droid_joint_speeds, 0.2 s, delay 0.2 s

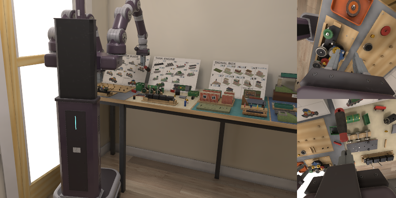R joints 17 30 21 95 -1 30 1, 463 -315 227, 7 -3 -100, -29 -96 1, 5. L joints -23 44 38 76 1 22 -70, 432 27 86, -1 0 -100, 100 -4 -1, 41. Torso joints 829. Base. Camera -1618 -545 507, 96 8 -26, 9 -100 3

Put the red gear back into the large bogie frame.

[0.00, -0.01, 0.00, 0.01, 0.00, 0.00, 0.00, 1.00, 0.37, 0.51, -0.40, -0.61, -0.02, 0.50, 0.81, 0.56, 0.000, 0.000, 0.000, 0.00]
